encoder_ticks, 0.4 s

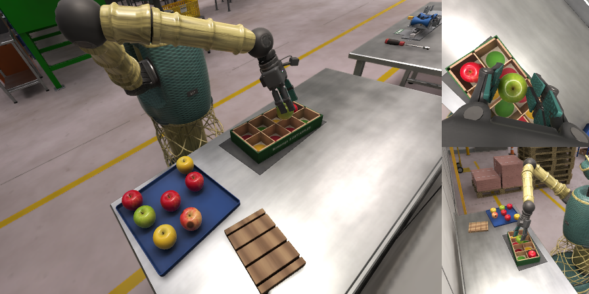R joints 131 17 64 108 105 51 50, 694 152 151, 36 25 -90, 58 -81 0, 56. Torso joints 500. Camera 1171 -386 599, -67 33 -67, 55 82 -14
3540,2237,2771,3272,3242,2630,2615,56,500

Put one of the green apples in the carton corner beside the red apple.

3485,2150,2805,3179,3250,2618,2542,55,500
